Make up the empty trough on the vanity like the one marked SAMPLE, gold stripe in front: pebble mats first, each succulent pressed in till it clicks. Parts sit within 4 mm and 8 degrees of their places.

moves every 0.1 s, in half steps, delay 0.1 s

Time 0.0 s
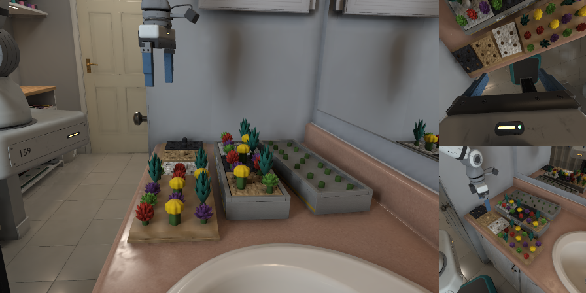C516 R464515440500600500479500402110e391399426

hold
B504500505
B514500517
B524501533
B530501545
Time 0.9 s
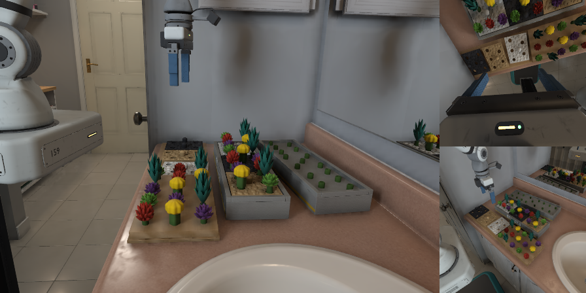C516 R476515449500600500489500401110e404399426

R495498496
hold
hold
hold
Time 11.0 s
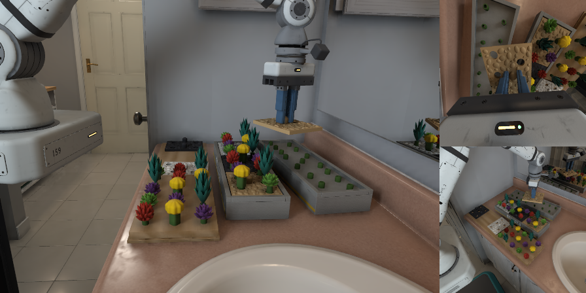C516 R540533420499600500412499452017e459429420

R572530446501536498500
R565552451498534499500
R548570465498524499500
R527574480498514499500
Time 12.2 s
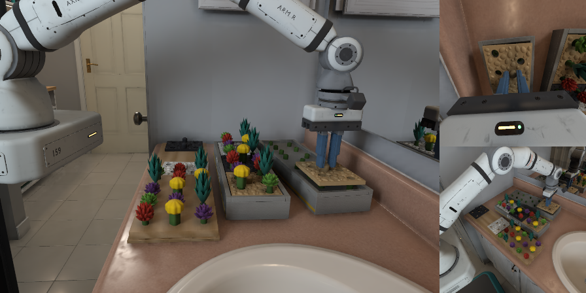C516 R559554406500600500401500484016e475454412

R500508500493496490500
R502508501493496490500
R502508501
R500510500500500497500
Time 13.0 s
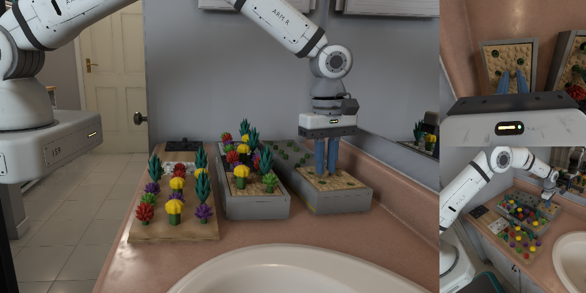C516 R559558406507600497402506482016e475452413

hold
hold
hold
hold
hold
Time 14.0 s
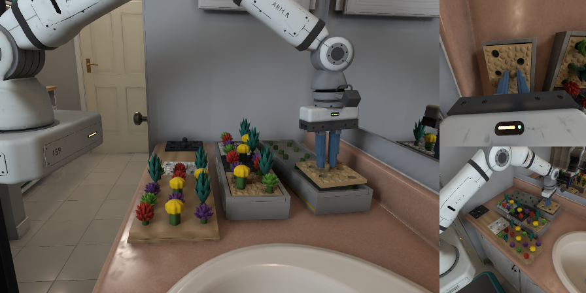C516 R559554406507600496402506482016e474450414

hold
R497498500499500502500
R499498502496498505500
R499500502493496510500
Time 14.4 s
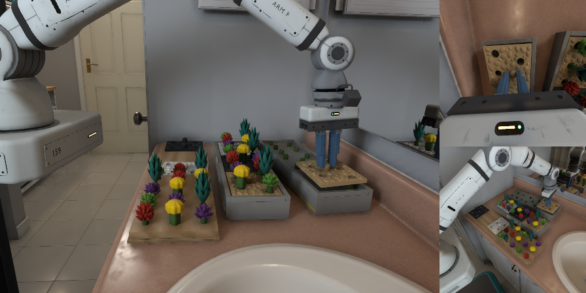C516 R559554406506600496402506482016e474450414

R500504500
R500508500
R498510499
R498510499
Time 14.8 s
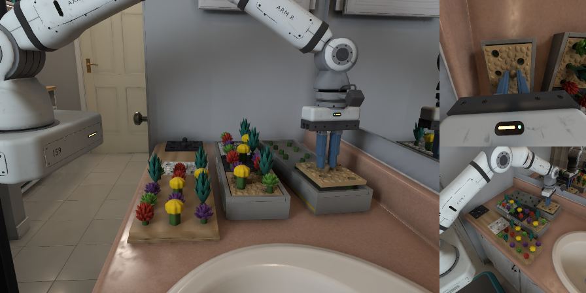C516 R559555406502600493402501480016e475453415

R498512499
R498510499
R500510500
R500510500
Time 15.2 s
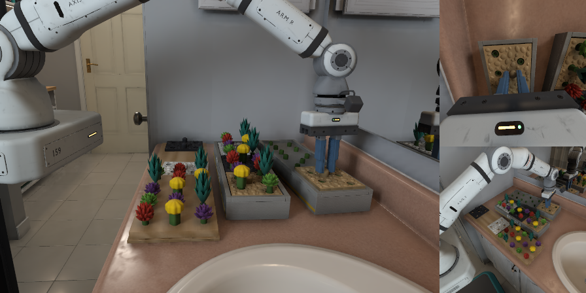C516 R559558406502600493402501480016e476454415

R500510500
R500506500
R500498500
hold
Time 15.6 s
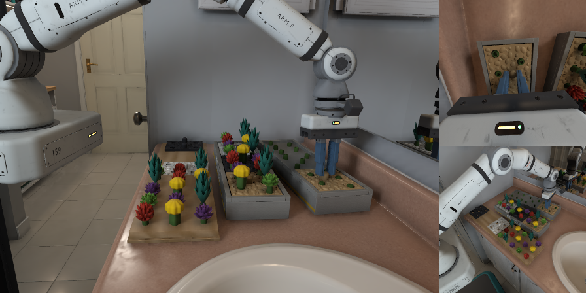C516 R559559406502600493402501480016e476456415

hold
hold
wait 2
R498498499499500502511
hold
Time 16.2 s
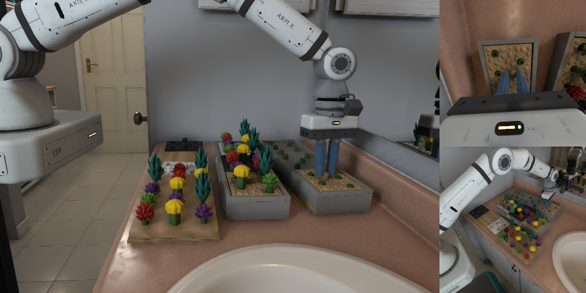C516 R559559406502600493402501480016e476455414

R499500502
hold
hold
hold
R497470500
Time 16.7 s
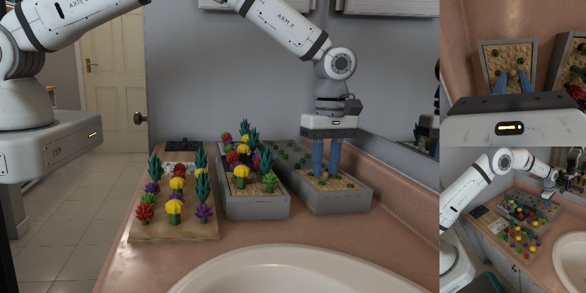C516 R559559406501600493402500480027e476456415

R486442505
R456436520501502498500
R422452535503506500509
R404472544503508502500
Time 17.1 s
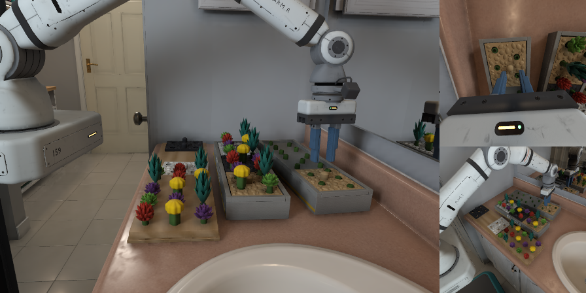C516 R553549408502600493402501481027e469442416

R396486548503508502500
R393494548504508501500
R393494548504508501500
R394496546506508502500
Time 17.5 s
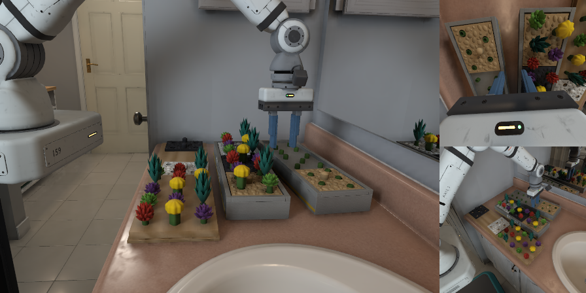C516 R534546417501600495401501486036e459430420

R396498548505506504500
R396498548505506504500
R396496548504508501500
R394496546504508501500
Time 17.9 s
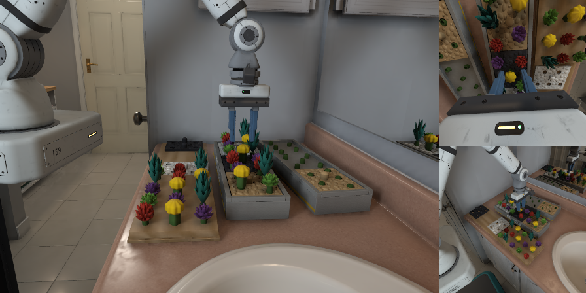C516 R512546426500600499400500491036e447419423

R395500545502508501500
R401516544500508503500
R408532541499506502500
R430552531500504500500
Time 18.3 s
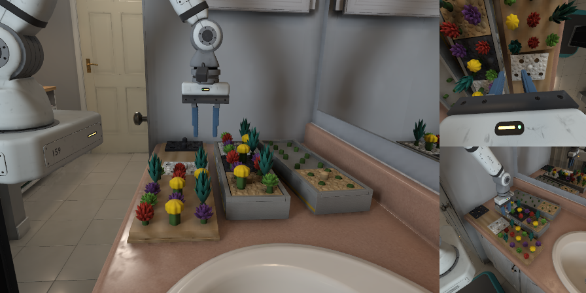C516 R487548436500600500400500497036e435411429

R453564520
R477562511502502501500
R492548504
R497526500
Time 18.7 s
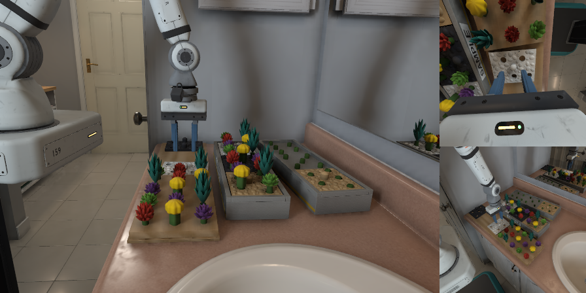C516 R479559440500600500400500499036e441415432

hold
hold
hold
R501520498
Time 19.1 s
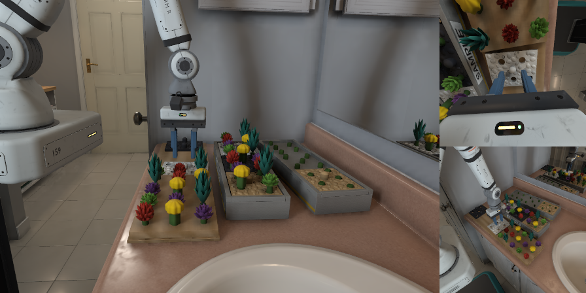C516 R478562440500600500400500499036e444417432

R500538497
R501538498
R501524498
R500510500
